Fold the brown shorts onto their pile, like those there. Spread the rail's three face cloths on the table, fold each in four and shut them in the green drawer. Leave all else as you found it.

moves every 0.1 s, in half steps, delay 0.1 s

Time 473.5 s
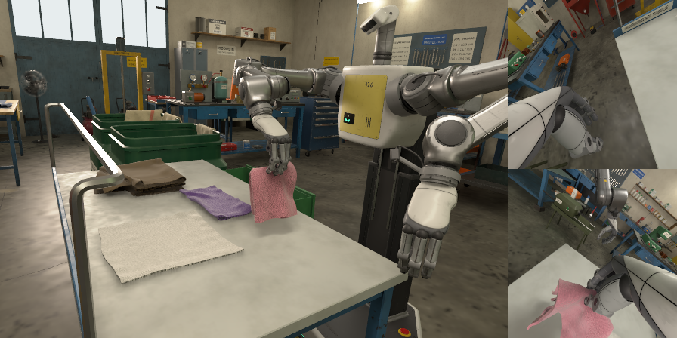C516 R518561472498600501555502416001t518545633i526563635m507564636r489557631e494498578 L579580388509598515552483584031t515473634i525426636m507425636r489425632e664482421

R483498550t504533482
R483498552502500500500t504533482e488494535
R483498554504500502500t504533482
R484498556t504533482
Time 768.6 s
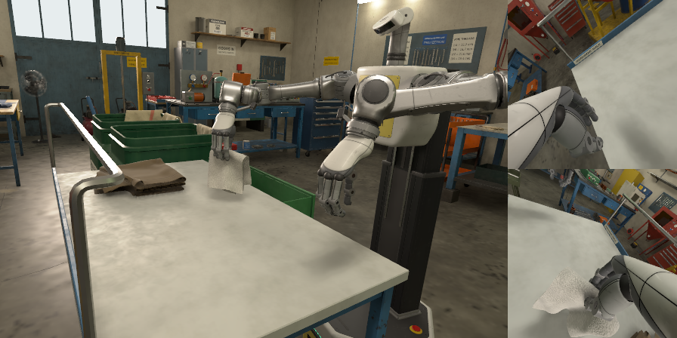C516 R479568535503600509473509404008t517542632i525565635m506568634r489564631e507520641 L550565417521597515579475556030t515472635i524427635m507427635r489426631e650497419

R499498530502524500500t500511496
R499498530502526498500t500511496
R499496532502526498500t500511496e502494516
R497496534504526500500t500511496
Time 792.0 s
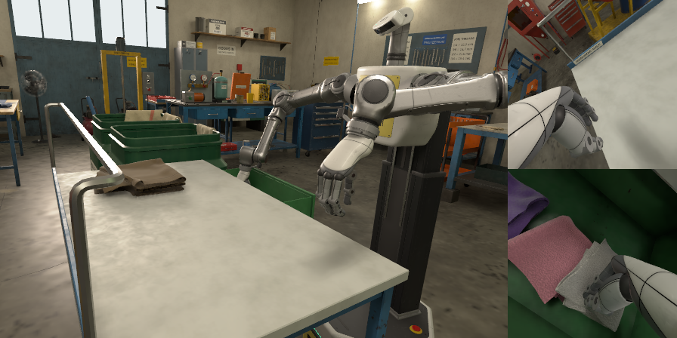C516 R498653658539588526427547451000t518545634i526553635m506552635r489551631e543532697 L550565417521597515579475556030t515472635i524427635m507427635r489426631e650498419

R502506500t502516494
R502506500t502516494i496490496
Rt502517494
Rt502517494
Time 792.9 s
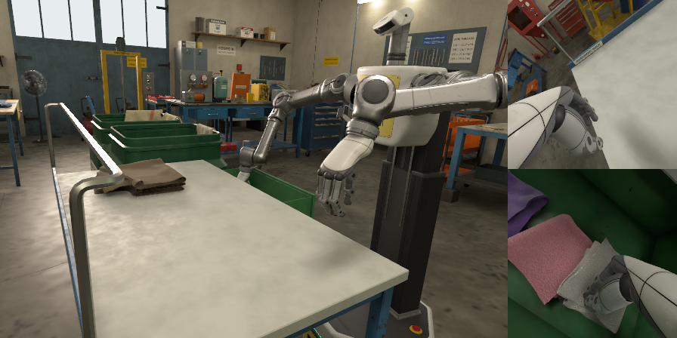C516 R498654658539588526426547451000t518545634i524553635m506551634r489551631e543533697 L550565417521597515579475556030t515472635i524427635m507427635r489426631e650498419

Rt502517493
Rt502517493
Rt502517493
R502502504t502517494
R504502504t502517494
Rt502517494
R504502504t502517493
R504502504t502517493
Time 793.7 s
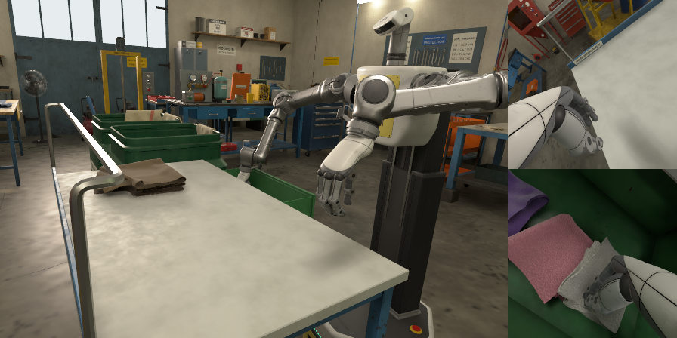C516 R498654659539588526426547451000t518545634i524553635m506551634r489551631e543533697 L550565417521597515579475556030t515472635i524427635m507427635r489426631e650498419

R506500504t502517493
Rt502517493
R506502502t502517493
R504502502t502517493
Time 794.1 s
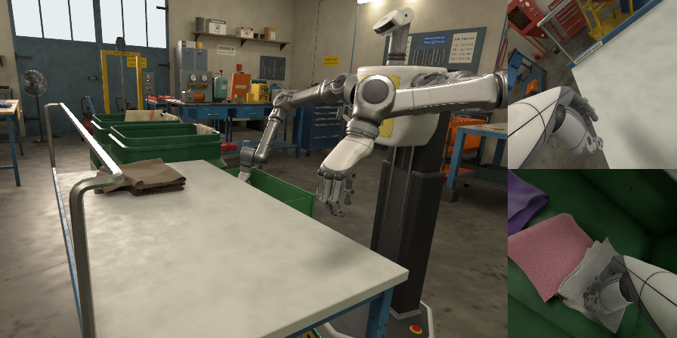C516 R499654659539588526426547451000t518545634i524553635m506551634r489551631e543533697 L550565417521597515579475556030t515472635i524427635m507427635r489426631e650498419

R504500504t502517493
R504500504t502517494
R506502504t502517494
Rt502517494
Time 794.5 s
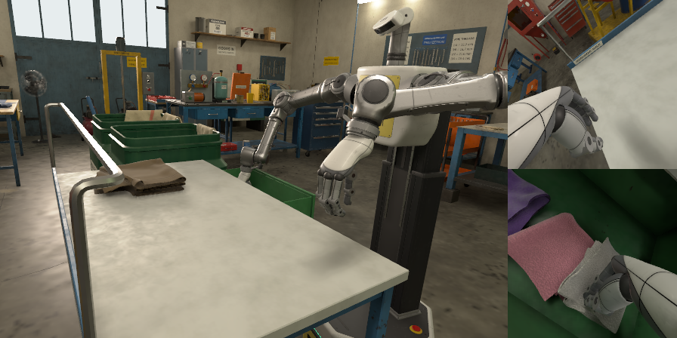C516 R499654659539588526426547451000t518545634i524553635m506551634r489551631e543532698 L550565417521597515579475556030t515472635i524427635m507427635r489426631e650498419

R504500502t502517493
R504500502t502517493
R506500504t502517493
Rt502517493
Rt502517493
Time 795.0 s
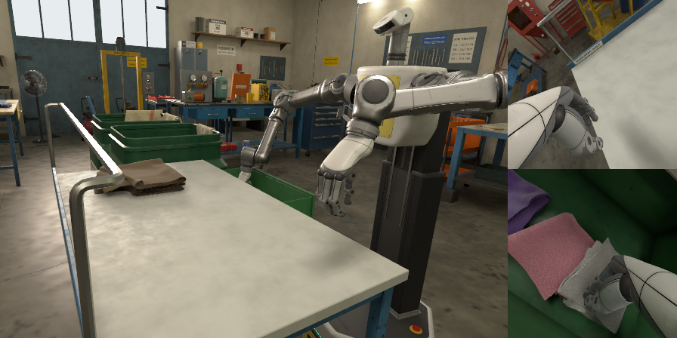C516 R500654660539588526426547451000t518545634i524553635m506551634r489551631e544532698 L550565417521597515579475556030t515472635i524427635m507427635r489426631e650498419

R504502502t502517493
R506502502t502517493
Rt502517494
R504500504t502517494
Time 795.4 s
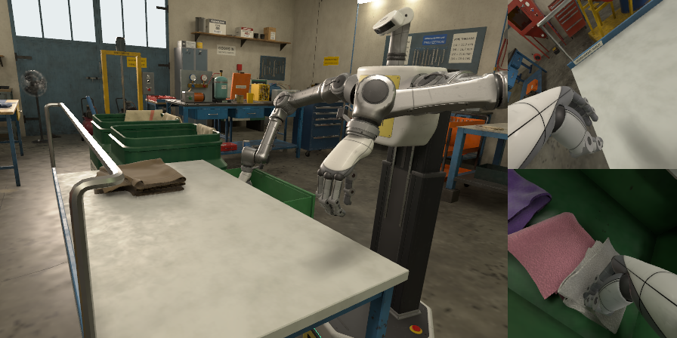C516 R500654660539588526426547451000t518545634i524553635m506551634r489551631e544532698 L550565417521597515579475556030t515472635i524427635m507427635r489426631e650498419

R506500504t502517494
Rt502517493
Rt502517493
R504502502t502517493
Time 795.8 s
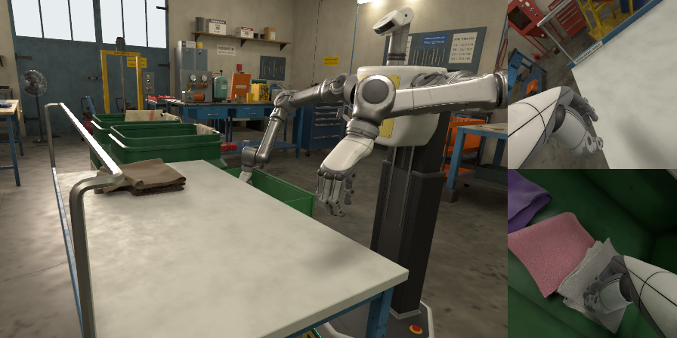C516 R501654660539588526426547451000t518545634i524553635m506551634r489551631e544532699 L550565417521597515579475556030t515472635i524427635m507427635r489426631e650498419

R506502502t502517493
Rt502517493
R506500502t502517493
Rt502517493
R506502504t502517493
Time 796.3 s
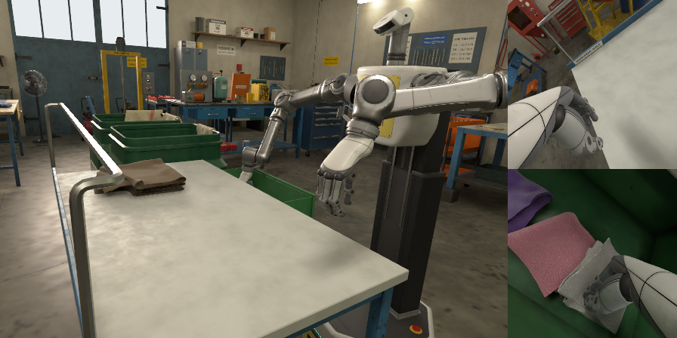C516 R501654661539588526426547451000t518545634i524553635m506551634r489551631e545532699 L550565417521597515579475556030t515472635i524427635m507427635r489426631e650498419

Rt502517494
Rt502517494
R504500502t502517494
R506500502t502517493
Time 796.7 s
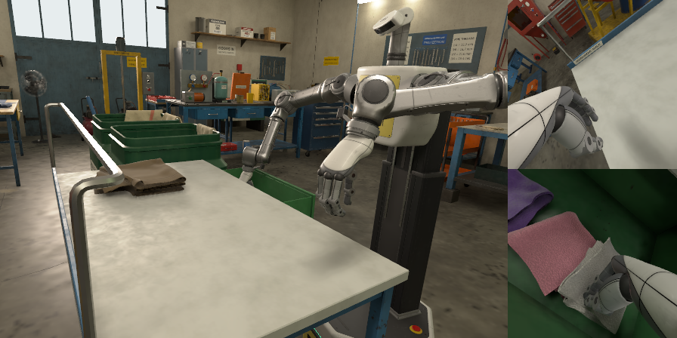C516 R502654661539588526426547451000t518545634i524553635m506551634r489551631e545532699 L550565417521597515579475556030t515472635i524427635m507427635r489426631e650498419

R506500502t502517493
R506500504t502517493
Rt502517493
Rt502517493
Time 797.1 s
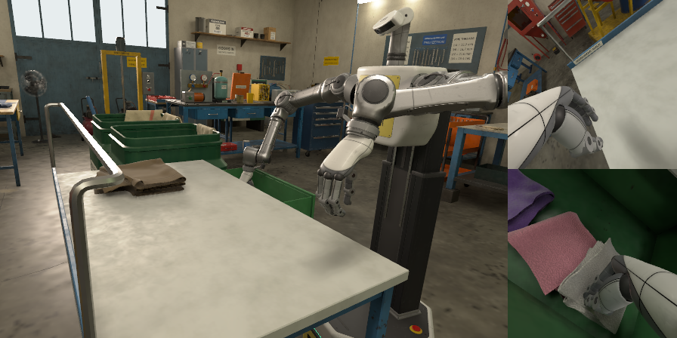C516 R502654661539588526426547451000t518545634i524553635m506551634r489551631e545531700 L550565417521597515579475556030t515472635i524427635m507427635r489426631e650498419

R504500502t502517493
Rt502517493
R504500504t502517493
R504500504t502517494
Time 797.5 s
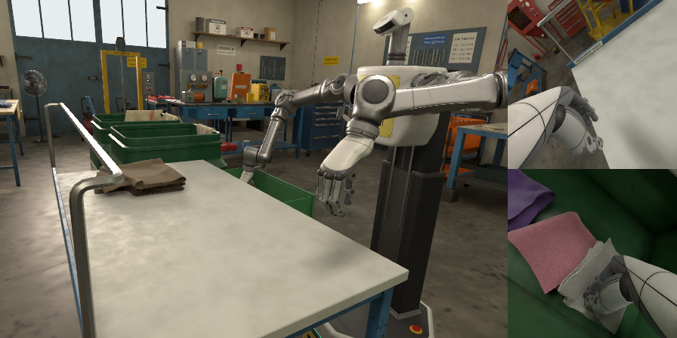C516 R503654661539588526426547451000t518545634i524553635m506551634r489551631e546531700 L550565417521597515579475556030t515472635i524427635m507427635r489426631e650498419

Rt502517494
Rt502517494
Rt502517493
Rt502517493
Rt502517493
R502494500t502517493
R500482498t502517493
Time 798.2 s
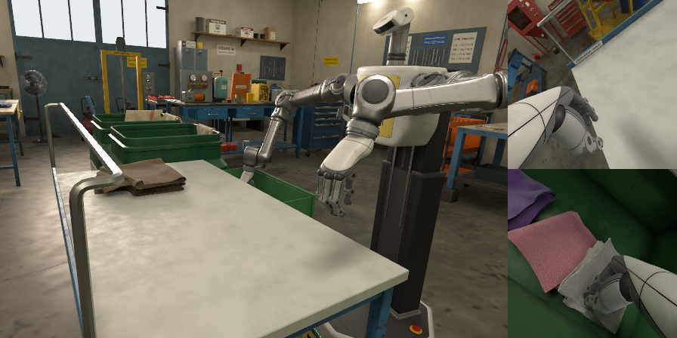C516 R503654662539588526426547451000t518545634i524553635m506551634r489551631e546531700 L550565417521597515579475556030t515472635i524427635m507427635r489426631e650498419

R496472496498500502500t502517493
R496466496t502517493
R498464496498500502500t502517493m500496498
R500460496496500502500t502517493
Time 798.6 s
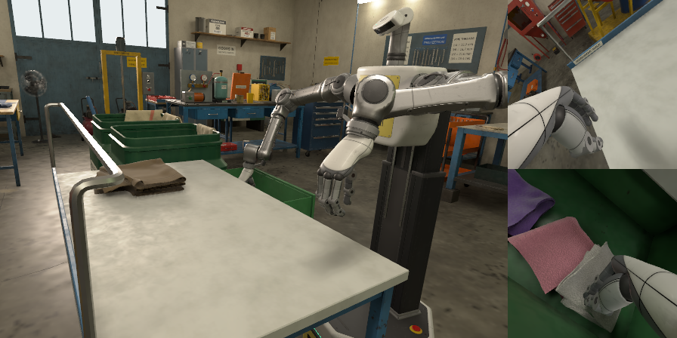C516 R502648661538589526426546451000t518545634i524553635m506551634r489551631e546526702 L550565418521597515579475556030t515472635i524427635m507427635r489426631e650498419

R502458496496500504500t502517493
R504454498496500506500t500506498i500497499m500502500r500504500
R506450496494500508500t500501500i501501500m500503501
R508446496492500510500t500500499
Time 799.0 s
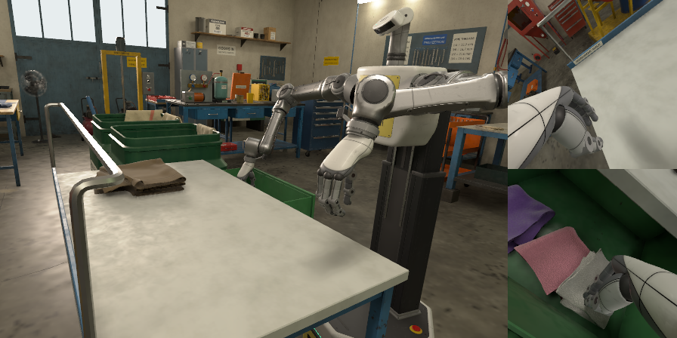C516 R502639660534591523424541449000t518545634i525554636m507552635r489553631e550519705 L550565418521597515579475556030t515472635i524427635m507427635r489426631e650498419

R512442494490500514500t500501499m500501500
R514440494488500516500
R514442494488502516500t501504499i500501500
R514444494486502518500
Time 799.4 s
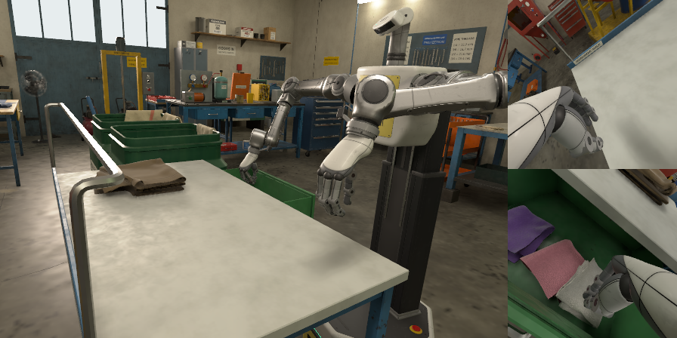C516 R504627659524596517421530447000t517543634i525553635m507554635r489555631e557510711 L550565418521597515579475556030t515472635i524427635m507427635r489426631e650498419

R516450492486500518500
R520456492486500518500m500499500
R522462494486500518500
R526466496486500518500
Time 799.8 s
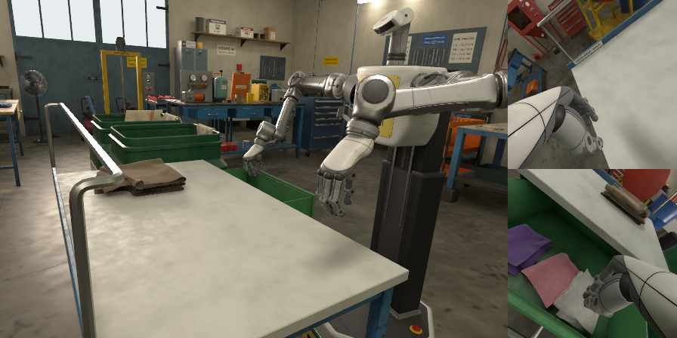C516 R506618656513599509418516445000t517543634i525553635m507554635r489555631e564505714 L550565417521597515579475556030t515472635i524427635m507427635r489426631e649498419

R532468497486500518500
R538470497484500518500e568506525
R544474499484500520500i501502500e587522528 Le496502500
R548476503484500520500e607540530
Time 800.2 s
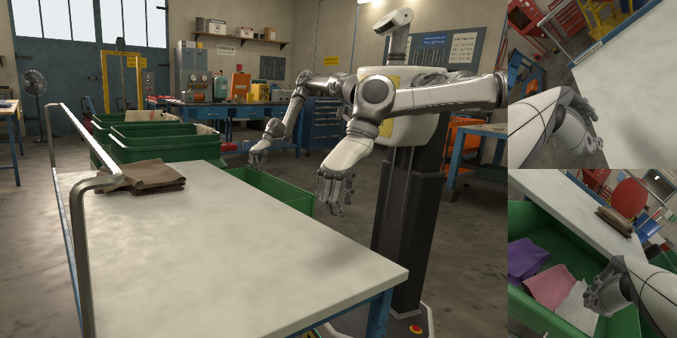C516 R512611654498600498417497444000t517543634i525553635m507553635r489555631e580505720 L550565418521597515579475556030t515472635i524427635m507427635r489426631e649498419

R548478507486500520500t501503499e624556526
R548482509486500520500e638568518
R546488507484502520500e642578505
R544492505484502520500e640586490
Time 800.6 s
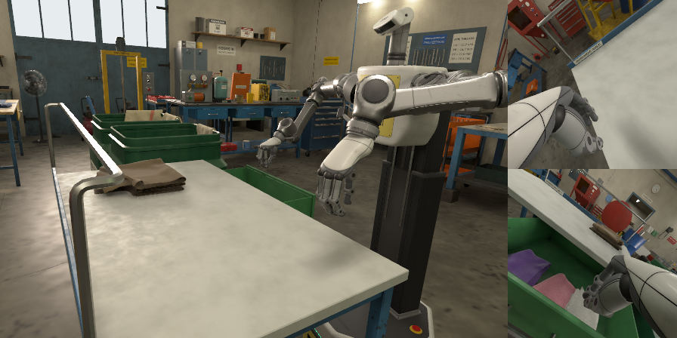C516 R521606655483598489419480445000t517543634i525553635m507553635r489555631e607518724 L550565418521597515579475556030t515472635i524427635m507427635r489426631e649497419

R544498505486500520500
R544504505486500520500t501503498
R546510505486500520500
R546516507486502520500
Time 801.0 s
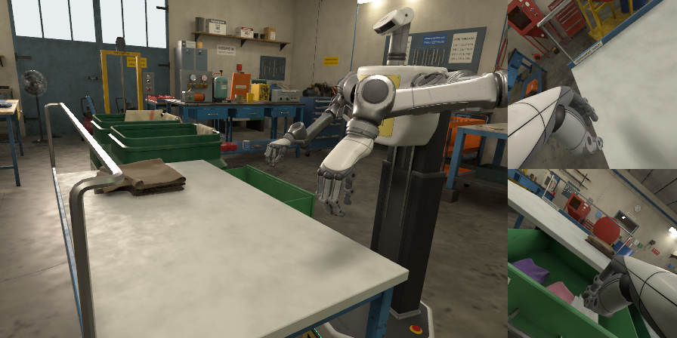C516 R529605655469593479423463448000t517542634i525553635m507553635r489555631e636538715 L550565418521597515579475556030t515472635i524427635m507427635r489426631e649497419

R546520507486502518500
R544522505486500518500
R538524503488500518500
R534526501488500516500
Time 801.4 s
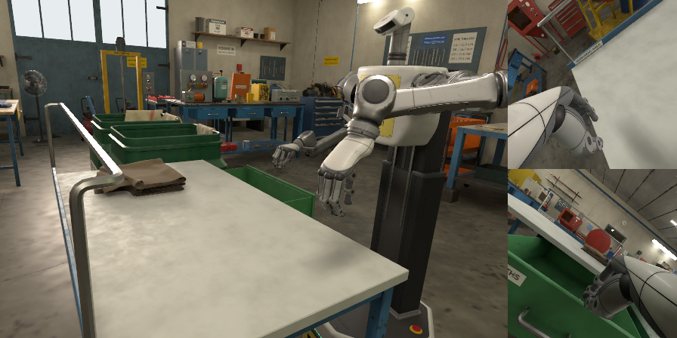C516 R538609656457585471429448453000t517542633i525552635m507553635r489555631e658556695 L550565417521597515579475556030t515472635i524427635m507427635r489426631e649497419

R526526500488500514500i500503500
R520528498490500514500
R514530496490500512500
R510530494492500510500i501503500
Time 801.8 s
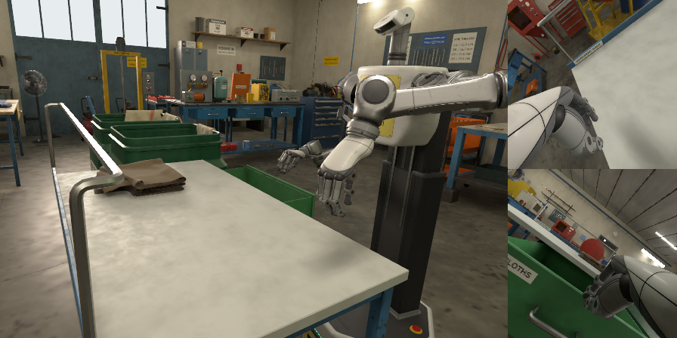C516 R543615655447578465435437457000t517542633i525553635m507553635r489555631e664566680 L550565417521597515579475556030t515472635i524427635m507427635r489426631e649497419

R504532494492500510500i501503500
R500536492494500510500i501503500
R498538492494500508500i501503500
R496538492494500506500i501503500
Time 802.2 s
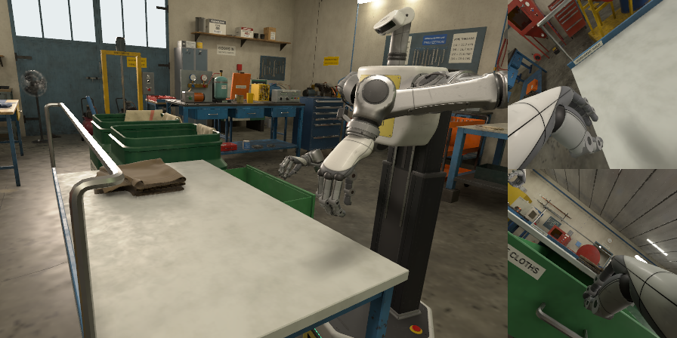C516 R543621653442571461441430461000t517542633i525552635m507553635r489555631e663574671 L550565417521597515579475556030t515472635i524427635m507427635r489426631e649497419

R494536492496500506500i501503500
R494534492496500506500i501503500
R496524494i501503500
R498512498
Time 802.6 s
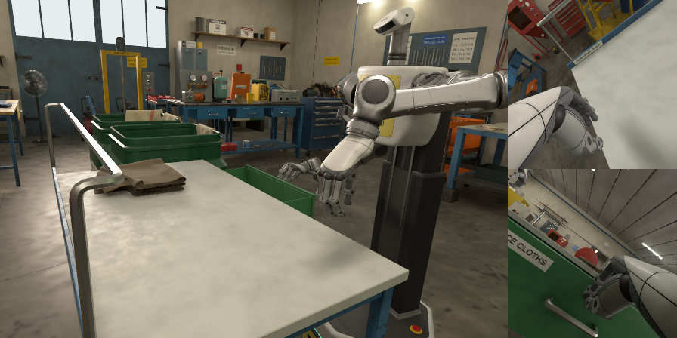C516 R542629651438567459444426463000t517542633i525552635m507553635r489555631e659579666 L550565417521597515579475556030t515472635i524427635m507427635r489426631e649497419

hold
hold
hold
R500500500
R498500498
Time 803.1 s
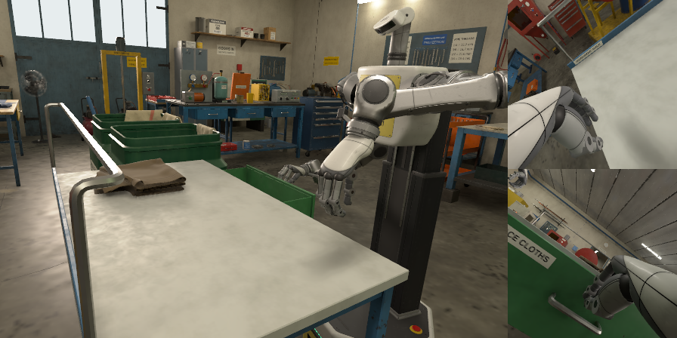C516 R541630651439567459444426463000t517542633i525552635m507553635r489555631e659579666 L550565417521597515579475556030t515472635i524427635m507427635r489426631e649497419

R494500496
R492498496
R488498494
R486500492
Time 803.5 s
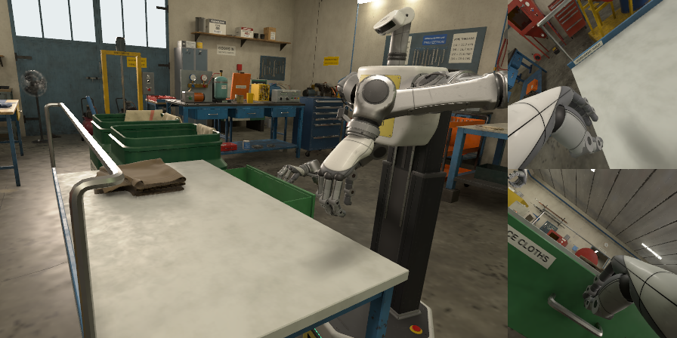C516 R540629649439567459444426463000t517542633i525552635m507553635r489555631e658580667 L550565417521597515579475556030t515472635i524427635m507427635r489426631e649497419

R484500490
R484500490
R480498488500500502500
R476500484
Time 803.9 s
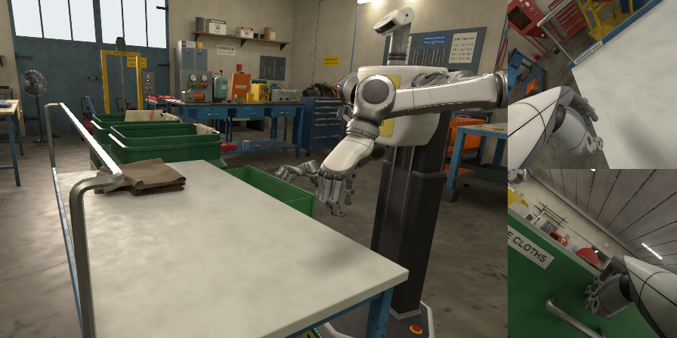C516 R536629647438567459444426463000t517542633i525552635m506551634r489555631e656582666 L550565417521597515579475556030t515472635i524427635m507427635r489426631e649497419

R472500483
R472500483
R470500481m500503501
R468500479
